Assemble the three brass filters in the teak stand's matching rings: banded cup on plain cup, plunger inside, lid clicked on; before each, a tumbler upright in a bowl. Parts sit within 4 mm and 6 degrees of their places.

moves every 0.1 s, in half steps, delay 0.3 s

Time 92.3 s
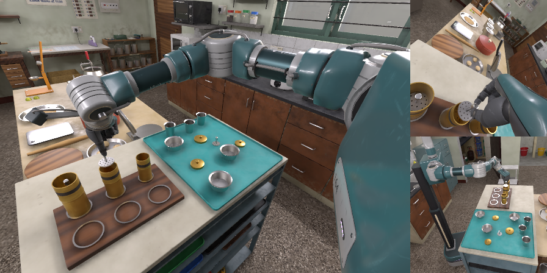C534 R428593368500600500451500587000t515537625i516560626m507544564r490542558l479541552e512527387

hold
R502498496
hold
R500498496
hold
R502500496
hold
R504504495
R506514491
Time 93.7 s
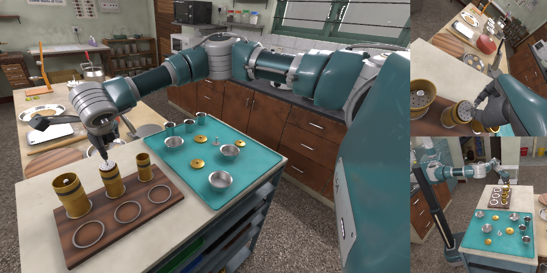C534 R429596367500600500451500587000t515537625i516560626m507544564r490542558l479541552e511529386

R502536494
R502532494
R502524496
R501514498
hold
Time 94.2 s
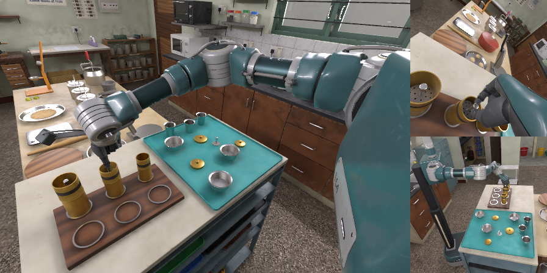C534 R429605366500600500451500587000t515537625i516560626m507544564r490542558l479541552e510534385

hold
hold
R503500497t501504499i501496499
Rt499500500i500499500
Rt500499500i500501500
Rt500498500i500502500
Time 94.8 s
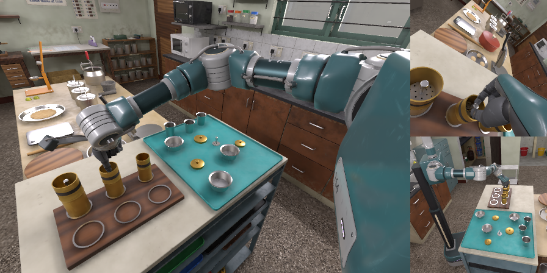C534 R429607366500600500451500587000t515537625i516560626m507544564r490542558l479541552e510535385

Rt500498500i499502500
R501496498t500498500i499502500
R501474498t500497500i500501500m500500502r500500502l500499502
R506454502i500499500
R531452524m500501504r500498503
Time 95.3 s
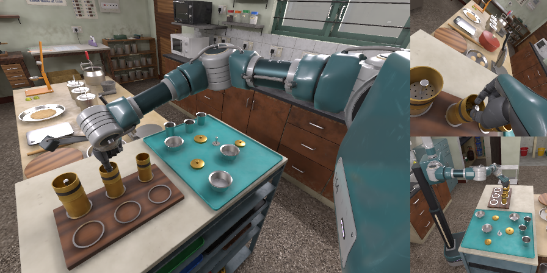C534 R429607366500600500451500587004t515534625i515563626m507544564r490542558l479541552e510535385

R560464550m499500504r500498503l500500502
R576488568i500499499m499500504r500498503
R581510572r500500502l500500502
R580522569m500500502r500500502
R579524567t501500499m500500502r500500502l500500502
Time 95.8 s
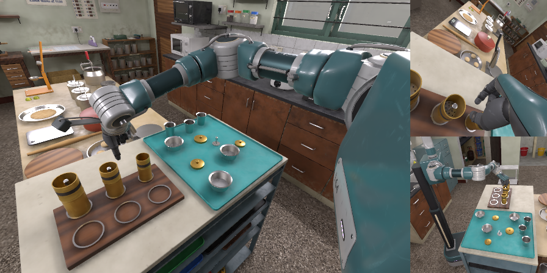C534 R440598376500600500451500587006t514532625i515562626m506544569r490539562l478540555e521529396

R581524567m500500502r500500502
R581522567m500500502l500500502
R580522569498500499500m500500502r500501501l501499502
R580524569r500501501
R580522569
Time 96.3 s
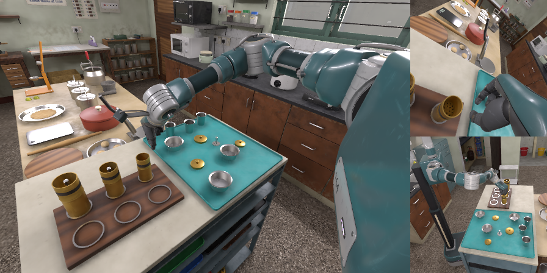C534 R461605395500600500451500587005t515532624i515561625m506544572r490539565l478540558e544530409

R580522569
R580524569
R580524569
R580522569
R580522569
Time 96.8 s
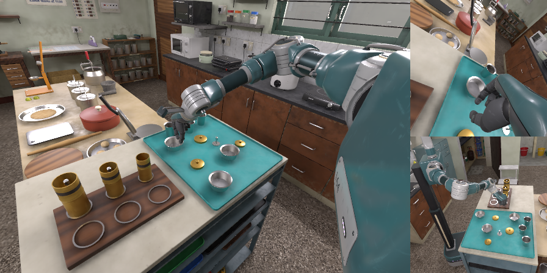C534 R483612415500600499451501587006t515532624i515561625m506544574r490540566l479539560e570532414

R580524569
R577522570
R578522568
R575520565
R561516553
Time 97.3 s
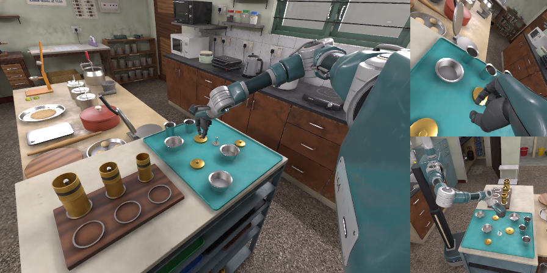C534 R505618434500600499451501587006t515532624i515561625m506544574r490540566l479539560e592532413

R543512537
R521506517
R507500503
hold
hold
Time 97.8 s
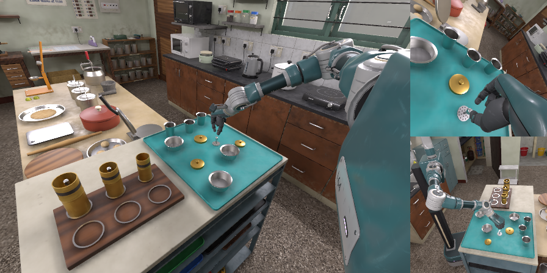C534 R519622447500600499451501587006t515532624i515561625m506544574r490540566l479539560e602532410

R501516498t500497500i500503500
R502534501
R501540498502500501500
R501532498e477502508
R502518496
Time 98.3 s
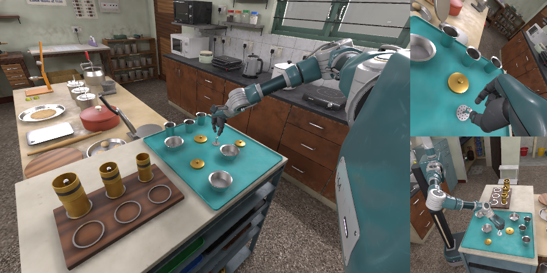C534 R519626447500600500451500587009t515530624i516563625m506544574r490540566l479539560e600533411

hold
hold
hold
Rt500502500i500498500
Rt500504500i500496500
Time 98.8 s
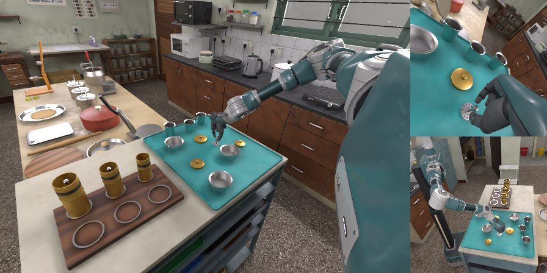C534 R519631447500600500451500587010t515529624i516564625m506544574r490540566l479539560e597533412

hold
Rt500503500i500496500
Rt499503500i500496500
Rt500503500i501496500
Rt500499500i500499500
Rt501503499i501496499r500500499l500500499
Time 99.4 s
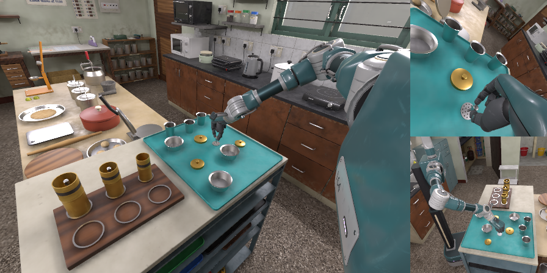C534 R519631447500600500451500587004t515533624i516560625m506544574r490540566l479539560e597533412

R501496498t501506498i501493498m500500497r500500497l500500497
R501474498i501494498
R496450494t501507498i501494498m500500497r500500497l501500497
R478434474t500507498m500500497r500500497l501501498
R456432454m500500497l500501498
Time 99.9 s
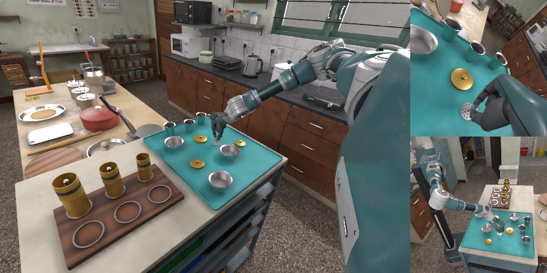C534 R519630448500600500451500587002t515534624i516557625m506544572r490540564l479539558e598532411

R437444438m500500497r500500497l500500498
R425458431m500500497l500500498
R422468427
R424470426t501507499m500500497r499501498l500501499
R425470424e425494510
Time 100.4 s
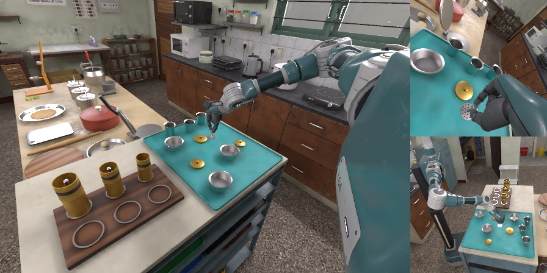C534 R509615438500600500451500587001t515534624i516557625m506544568r491540560l479540554e594531412

R425470424e415490507
R422472425r500502499l500500499
R424472426
R423472428
R423470428
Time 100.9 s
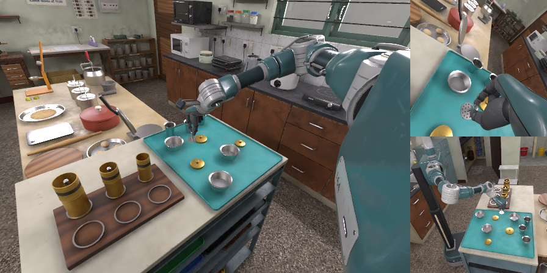C534 R487607418500600500451500587001t515535624i516558625m506544565r490541558l478541553e573530415

R424472426
R422472425
R422474425
R427478429500498500500
R445494443
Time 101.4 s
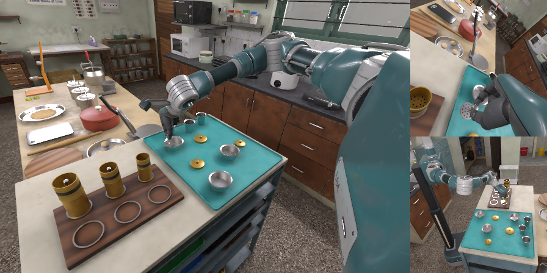C534 R466600399500600500451500587001t515535624i516558625m506544565r490542557l478541552e548528410

R464506462e453498477
R484508481
hold
hold
hold
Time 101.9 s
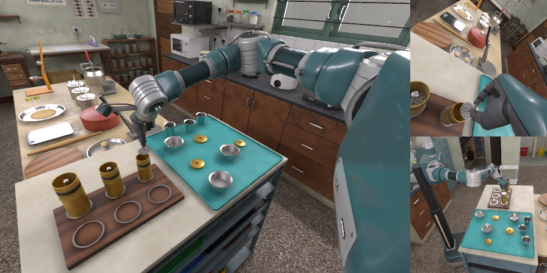C534 R450598385500600500450500587001t515535624i516558625m506544564r490542557l478541552e532528403

R500508494
R499518491
R500522494t502506498
R502522496
R503528499
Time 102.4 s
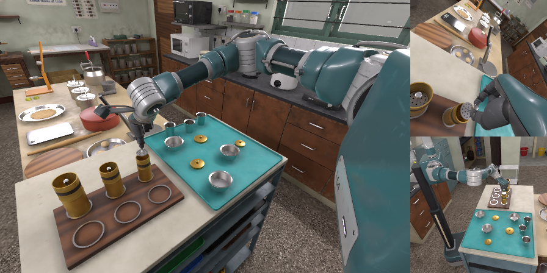C534 R450599385500600500450500587001t515535624i516558625m506544564r490542557l478541552e532529403

R502536501
R503534499
R501524498
R501510498
hold
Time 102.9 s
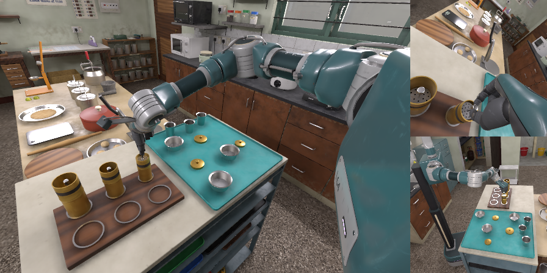C534 R450607385500600500450500587001t517535624i516558625m506544564r490542557l478541552e531533402

hold
hold
R502500496t500505499i500495499
Rt500502500i500498500
Rt500499500i500501500
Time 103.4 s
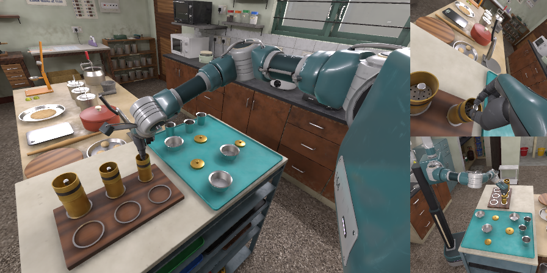C534 R450610385500600500450500587001t517535624i516558625m506544564r490542557l478541552e531534402

Rt500499500
Rt500498499i500501499
R501496498t500499500
R502478501i500501500
R509462510i500502500m500500502r500499502l500500502
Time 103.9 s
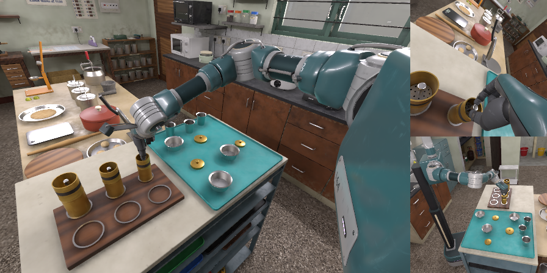C534 R450610385500600500450500587004t516533624i516559626m506544564r490542557l478541552e531534402

R530476538503500499500t499500500r500498504
R552502569i499501500m500499507r500497504l501499505
R563520584r500499506l500499503
R563526584m500501504l500500503
R562526581m500500502l500500502
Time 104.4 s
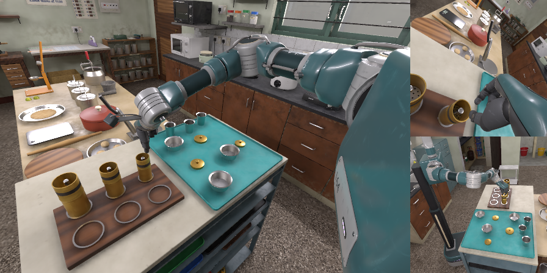C534 R456606393500600501450499587005t516532624i516561625m507544567r490540561l478540555e539531406

R560526581500502500500m500500502r500500502
R561526583
R561528583m500500502l501500501
R561526583
R561526583e558498506
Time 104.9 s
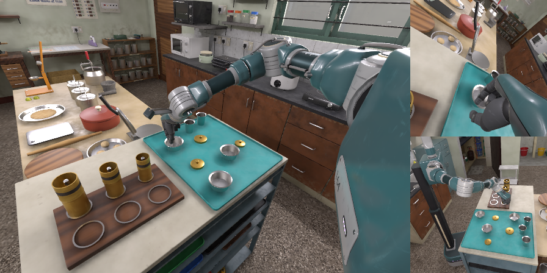C534 R473613417500600501451500587005t515532624i515561625m507543573r490540566l478540558e559533413

R562526581l500499501
R561524583
R561526583500500500500
R558526580
R548520563
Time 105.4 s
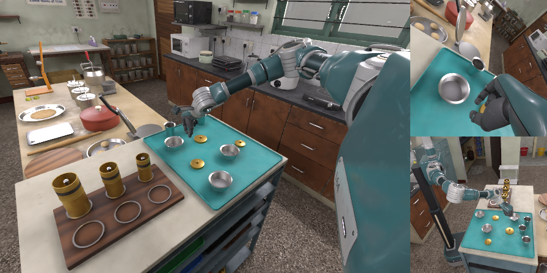C534 R490621440501600501451500587005t515532624i515561625m507543574r490540566l479539560e575533414

R533512541
R516504519
R505500504
hold
R502498496
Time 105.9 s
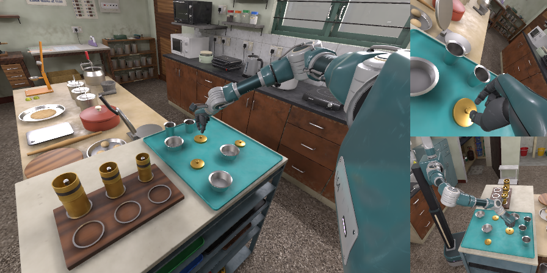C534 R501626455501600500451500587005t515532624i515561625m507543574r490540566l479539560e581534414

R502502496t500497500i500503500
R500518496499500502500t500495500i500505500
R497534497
R499540497
R502536496
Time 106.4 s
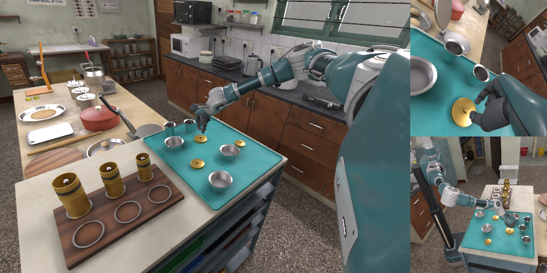C534 R500627455500600500451500587008t515530624i516563625m507543574r490540566l479539560e581535414

R502520494
R502504496
hold
hold
Rt500506500i500496500
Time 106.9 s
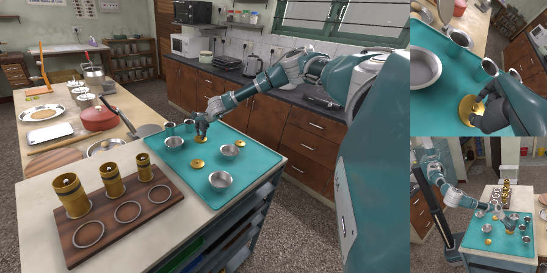C534 R500635455500600500451500587012t515527624i516566625m507543574r490540566l479539560e578538414

hold
Ri500496500
Rt499500500i500495500
Ri500495500
Ri501495500
Rt500503499i500497499
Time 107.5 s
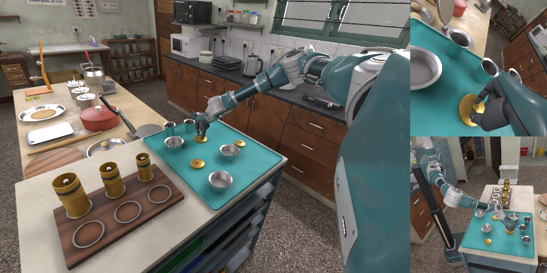C534 R500635455500600500451500587005t515533624i516562625m507543574r490540566l479539560e577538414

Rt501508498i501495498m500500498r500501498l500500498
Rt501512497i501492497m500500497r500500497l501500497
Rm500500497r500500497
R501486498i502491497m500500497r500500497l501501497e497490501
R501462498m500500497r500500497
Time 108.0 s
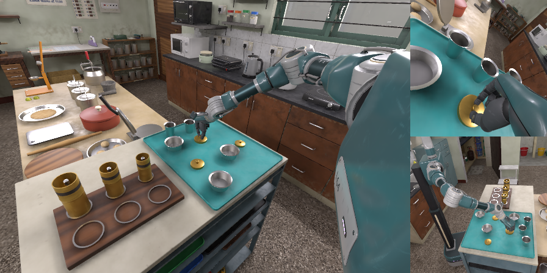C534 R500635455500600500451500587003t515532624i516558625m507544573r490540565l478539559e577538414

R486440486m500500497r500500497l500500498
R463430463i501491497m500500497r500500497l500500498
R440436445
R425454435m500500497r500501497l500501498
R418468430
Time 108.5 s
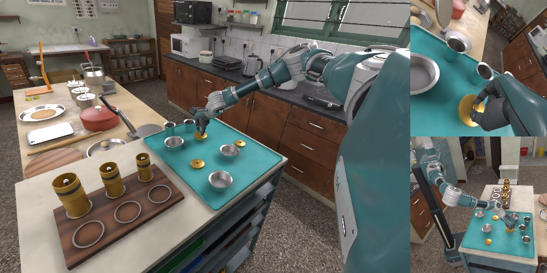C534 R498626453500600500451500587003t515533624i517558625m507544569r490540561l479539555e579534414

R418474430m500500497l500501498e426496496
R419472428r499501499e423494493
R420472426e425494489
R420474426m500501498r500501499l500501499
R422472427
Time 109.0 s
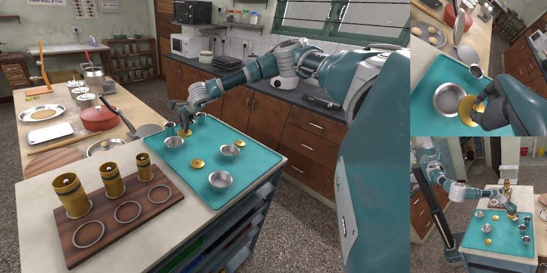C534 R477616436500600500451500587003t515533624i516558625m507544565r490541557l478541552e563532414

R425474424
R426474421t502510497r500501499
R427474419
R430472418
R433472415
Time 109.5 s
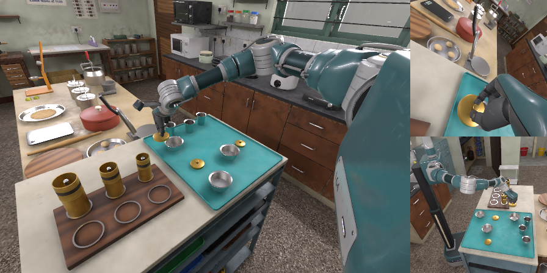C534 R455609417500600500451500587003t515533624i516558625m507545562r490542556l478542551e542531408

R436472414
R437472412e428488449
R439472411
R443472408
R445472407
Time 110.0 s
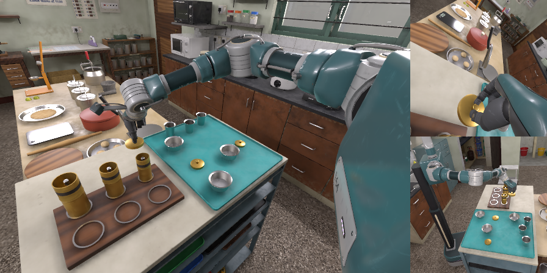C534 R436602395500600500451500587003t516534624i516558625m507545562r490543556l478542550e523529397

R447472407
R448474405
R448474405
R448478405
R456488417
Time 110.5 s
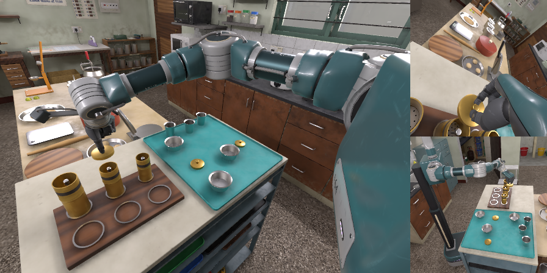C534 R420595371500600499451500587003t516534624i516558625m507545562r490543556l478542550e506528379

R469502438
R482508465
hold
R501500498
hold
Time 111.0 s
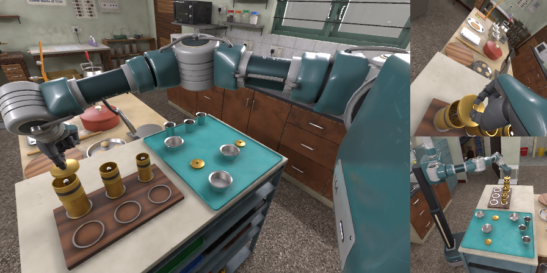C534 R408592350500600500451500587003t516534624i516558625m507545562r490543556l478542550e496529361

R503500497
R503504497
R503514497
R503520497
R504522495
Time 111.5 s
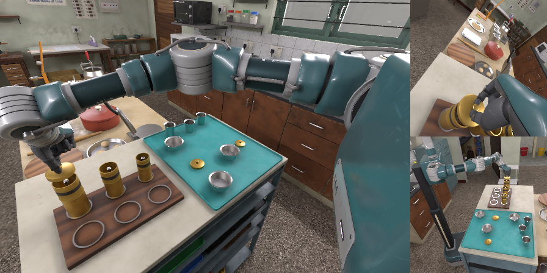C534 R407593350499600500451500587003t516534624i516558625m507545562r490543556l478542550e496529361

R503514497
R503506497
hold
hold
hold
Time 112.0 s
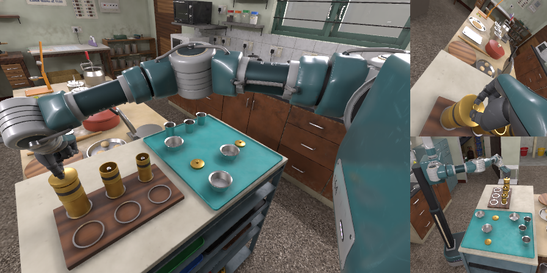C534 R407597349499600500451500587003t516534624i516558625m507545562r490543556l478542550e496532360

hold
hold
R503498499
hold
R503498499
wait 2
R502500496
R502502496t500509497
R502508496
R502514496
R502516496
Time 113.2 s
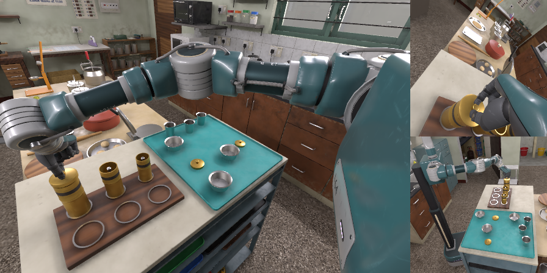C534 R407598349499600500451500587003t516534624i516558625m507545562r490543556l478542550e496532360

R503516497
R503514497
R503520497e499524493
hold
hold
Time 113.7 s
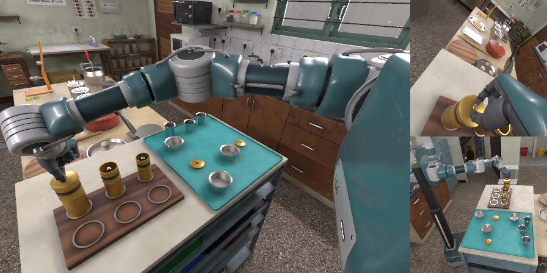C534 R407600349499600500451499587003t515533624i516558625m507545562r490543556l478542550e495534360

R503510497
R503500497e498510499
R503494497
R503490497
hold
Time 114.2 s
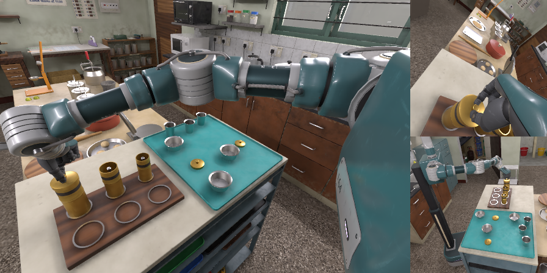C534 R407601349499600500451500587003t515533624i516558625m507545562r490543556l478542550e496536360

R503492497
hold
hold
R503502499t501508498i501494498
R503506499t500503499i500498499
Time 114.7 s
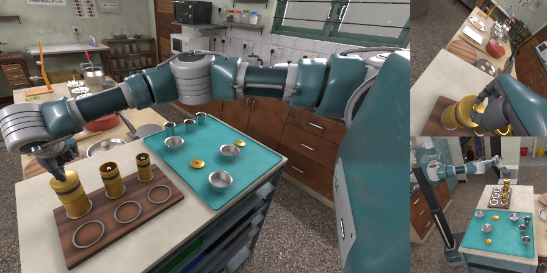C534 R407600349500600500451500587003t515533624i516558625m507545562r490543556l478542550e496535360

Rt500499500i500501500
Rt500498500i500501500
Rt500498500i500502500
R502496496t500498500i500502500
R503478497501500498500t500496500i499504500
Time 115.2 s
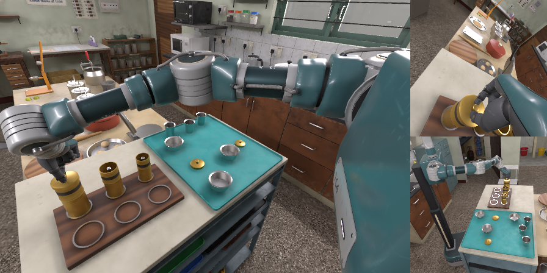C534 R407600349500600500451500587006t515531624i516560625m507545562r490543556l478542550e496536360

R510462502501502498500t500498500i499505500m500499504r500499504l500499503
R543472517500506500500t500498500
R577494533500508500500m500499508r500498507l501498506
R594508545500508500500m499500504r500499504l500499503
R597516544501508498500m499500503r500500504
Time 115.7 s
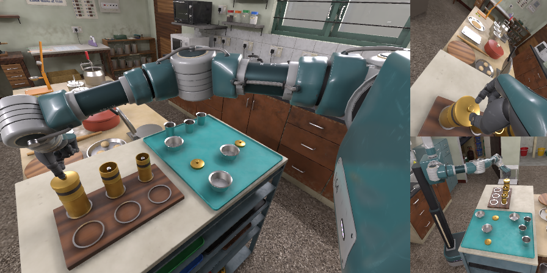C534 R411595350500600500453500588011t515528624i515565625m507544565r490542559l478541553e498532365

R596520539501508498500m500500502r500500502l500500502
R595518538501508498500m500500502r500500502
R594518540501508498500m500500502r500500502
R592520544499508497500m500500502r500500502l501500502
R592522546498508499500m500500502
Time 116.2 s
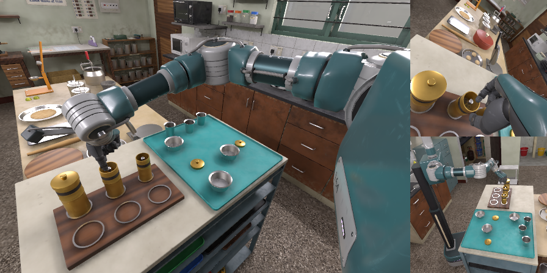C534 R436599362500600500459499591012t515527624i515566625m506543571r490541564l478540557e512531386

R590522549500508500500m500500502
R587520551501510498500l500499501
R584520554501510498500
R581522556501508498500
R579522560500508500500
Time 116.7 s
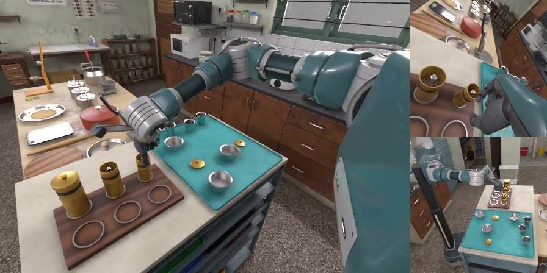C534 R460605375500600500467500594012t515527624i515566625m506543573r490541566l479539559e530533402

R576522563500510500500
R572524566501510498500
R570524567501508498500
R568528566500508500500
R563538562500510500500
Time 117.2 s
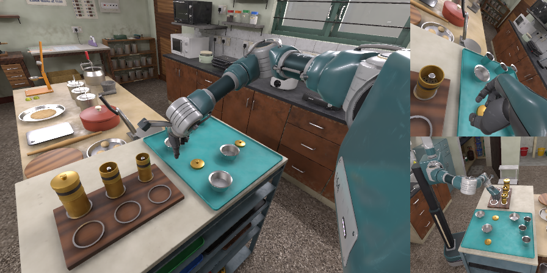C534 R482611393500600500475500597012t515527624i515566625m506543574r490541566l479539560e552534411

R555548555500508500500
R535548536500506500500
R517540516500506500500
R506524502
hold
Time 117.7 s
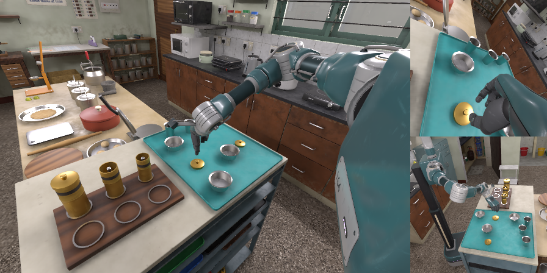C534 R497622408500600499482501598012t515527624i515566625m506543574r490541566l479539560e569536414

hold
hold
R502520496502500501500
R500542494
R500548494
R500538496
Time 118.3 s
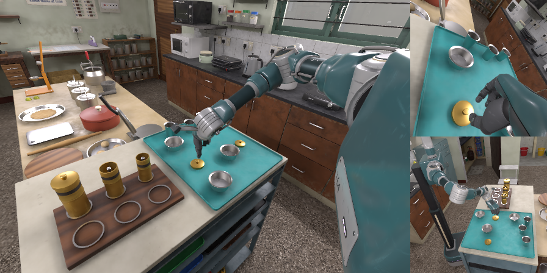C534 R498625409500600500483500599012t515527624i515566625m506543574r490541566l479539560e567538414

R501520498
R501506498
hold
hold
hold
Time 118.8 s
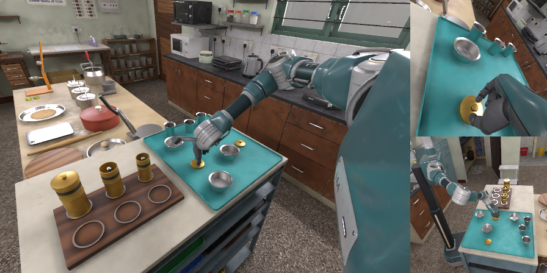C534 R497635409500600500483500599012t515527624i515566625m506543574r490541566l479539560e564542413

hold
hold
R500498496
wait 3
Rt500504500i500496500
R501498498
Rt500504500i500496500
Rt500503500i500495500
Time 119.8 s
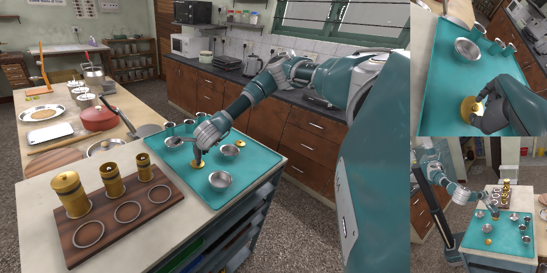C534 R497635408500600500483500599012t515527624i515566625m506543574r490541566l479539560e564542413

Rt500503500
Rt500503500i500495500
Rt500501500i500498500
Rt501505499i501494498m500500499r500500499l500501499
Rt501509497i502490496m500500497r500500497l501500497
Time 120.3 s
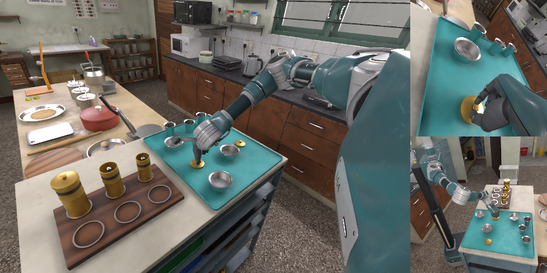C534 R497635409500600500483500599004t515532624i515560626m506543574r490541566l479539560e564542413

Rl501500497
R502486496t501511497i501490497m500500497r500500497l501500497
R502464496499500502500i501491497m500500497r500500497l501500497
R499436497499496502500m500500497
R496412494500492500500m500500497r499500497l500500498
